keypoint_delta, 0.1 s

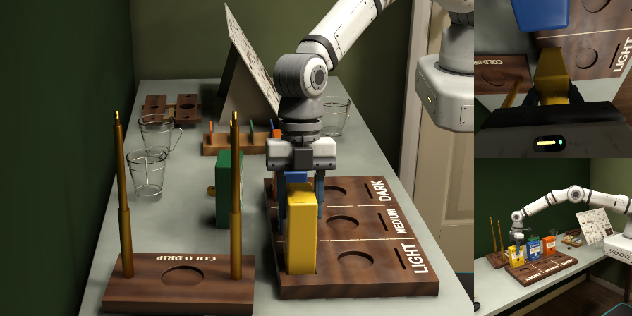R 101 557 1084, 1 98 -21, 100 0 3, 48. Base. Camera 685, 0 39 92, 100 1 0

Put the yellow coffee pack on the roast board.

R500504500480501499520501500
